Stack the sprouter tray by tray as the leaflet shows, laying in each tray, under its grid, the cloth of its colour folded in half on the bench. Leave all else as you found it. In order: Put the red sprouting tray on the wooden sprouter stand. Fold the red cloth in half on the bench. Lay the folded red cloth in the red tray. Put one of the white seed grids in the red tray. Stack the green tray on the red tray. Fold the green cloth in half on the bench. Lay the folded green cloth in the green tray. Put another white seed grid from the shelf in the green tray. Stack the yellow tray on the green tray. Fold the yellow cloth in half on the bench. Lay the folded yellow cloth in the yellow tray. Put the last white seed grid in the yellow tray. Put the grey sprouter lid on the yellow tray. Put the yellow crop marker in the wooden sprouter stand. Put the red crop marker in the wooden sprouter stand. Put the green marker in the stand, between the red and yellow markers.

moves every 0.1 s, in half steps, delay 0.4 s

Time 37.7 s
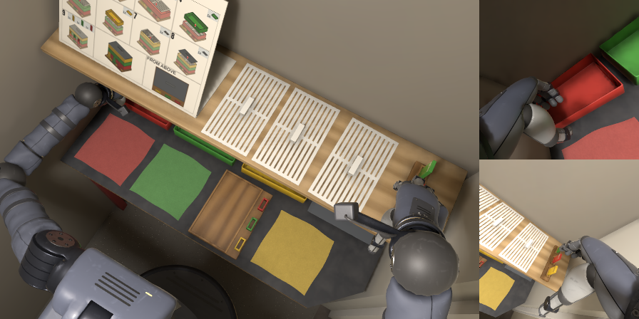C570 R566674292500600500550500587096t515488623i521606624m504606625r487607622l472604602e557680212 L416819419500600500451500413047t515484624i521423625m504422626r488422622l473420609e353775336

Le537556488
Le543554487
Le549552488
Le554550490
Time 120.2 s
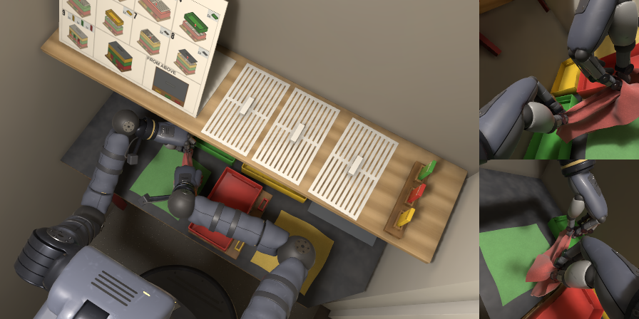C570 R466812345500600500497500600000t517543625i521556626m505551627r488547621l472549609e542769289 L467811374530595499405530502000t515463625i517450625m504452626r488453622l472451609e399810317

R500484500e500484500 L500484500e500484500
R500466500e500466500 L500466500e500466500
R499454498e500456500 L500454500e500456500
R499454498e500456500 L499452498e501456502
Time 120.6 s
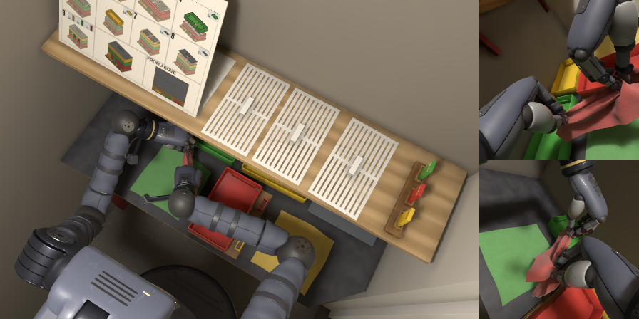C570 R466812345500600500497500600000t517543625i521556626m505551627r488547621l472549609e542769289 L467811374530595499405530502000t515463625i517450625m504452626r488453622l472451609e398810317

R499458498e500458500 L500458500e500458500
R500472500e501468497 L501472502e499466498
hold
hold
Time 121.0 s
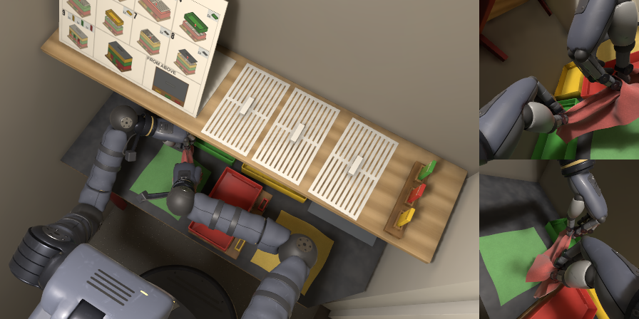C570 R466804345500600500497500600000t517543625i521556626m505551627r488547621l472549609e542763289 L467804374530595499405530502000t515463625i517450625m504452626r488453622l472451609e399804317

R502500499
L500498500
hold
hold
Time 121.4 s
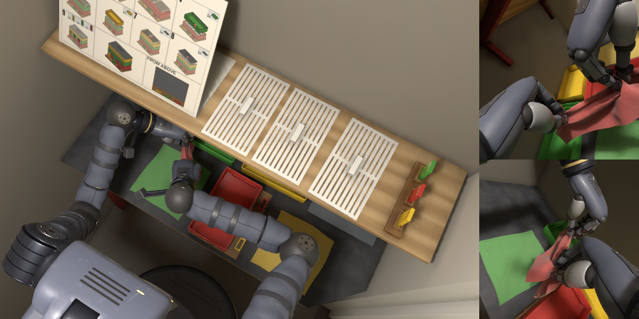C570 R466800345500600500497500600000t517543625i521556626m505551627r488547621l472549609e542757289 L467799374530595499405530502000t515463625i517450625m504452626r488453622l472451609e398797317

hold
hold
hold
hold
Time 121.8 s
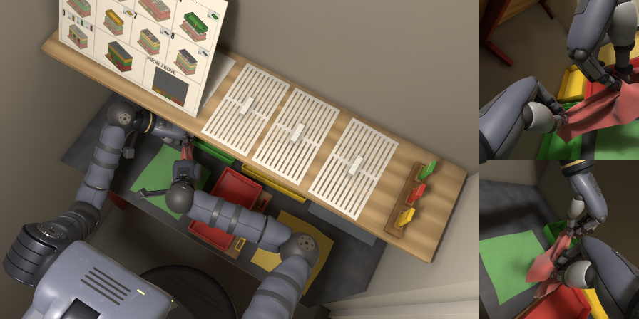C570 R466799345500600500497500600000t517543625i521556626m505551627r488547621l472549609e542757289 L467799374530595499405530502000t515463625i517450625m504452626r488453622l472451609e398797317

hold
hold
hold
hold
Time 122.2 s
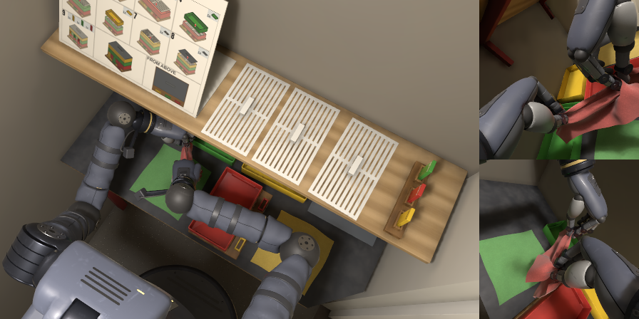C570 R466799345500600500497500600000t517543625i521556626m505551627r488547621l472549609e542757289 L467799374530595499405530502000t515463625i517450625m504452626r488453622l472451609e398797317

hold
hold
hold
hold
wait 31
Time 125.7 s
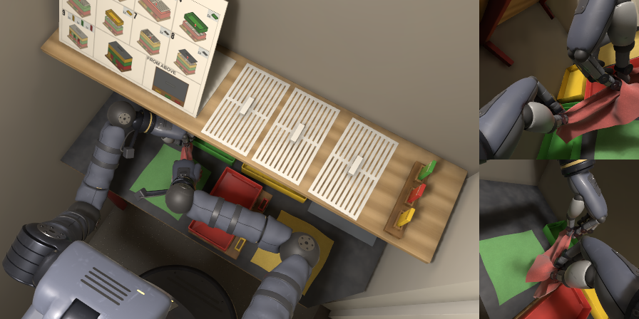C570 R466799345500600500497500600000t517543625i521556626m505551627r488547621l472549609e542757289 L467799374530595499405530502000t515463625i517450625m504452626r488453622l472451609e398797317

hold
hold
hold
hold
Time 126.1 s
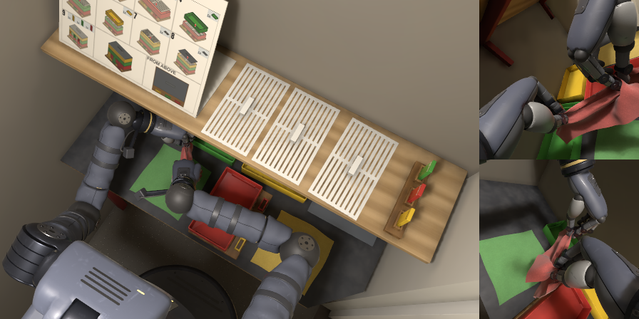C570 R466799345500600500497500600000t517543625i521556626m505551627r488547621l472549609e542757289 L467799374530595499405530502000t515463625i517450625m504452626r488453622l472451609e398797317

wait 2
R500498496500502500500 L504500495500504500500
R499498491500504500500 L510498490499510498500
R499498487500508500500 L516498484500516496500
R502498483500510500500 L523498480499520494500
R505498481500510500500 L526498478499522494500
R510498481500510500500 L528498477500524496500
R510498481500510500500 L529500474500524496500
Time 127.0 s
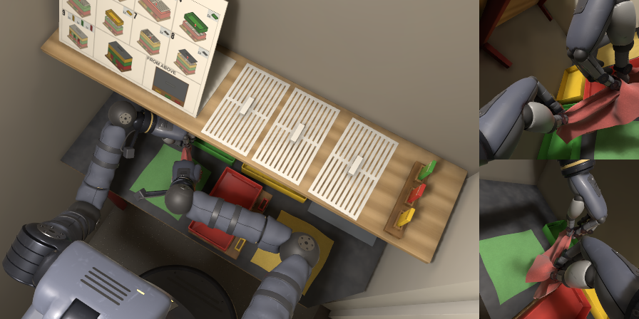C570 R466799344500600500498500600000t517543625i521556626m505551627r488547621l472549609e542757289 L468799373531595498405531505000t515463625i517450625m504452626r488453622l472451609e399797317

R511498480500512500500 L532500475499522494500
R515500478500510500500 L533500474500520496500
R516500477500508500500 L537500472499520498500e515494510
R521500476500508500500 L539500471500518500500e506492515
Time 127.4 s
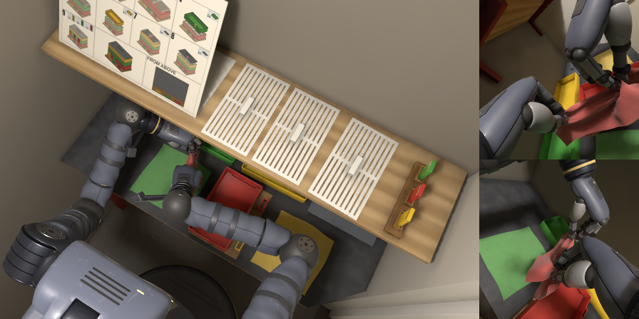C570 R467799340500600500506500600000t517543625i521556626m505551627r488547621l472549609e542758288 L473799368534594492408535520000t515463625i517451625m504452625r488453622l472451609e401796319

R525500476500508500500 L541500471500514500500e510494513
R530502476500508500500 L541500471500514500500e518496508
R531502477500506500500 L541500471500514500500e517492509
R527502482499504498500 L534502478500510500500e507492512
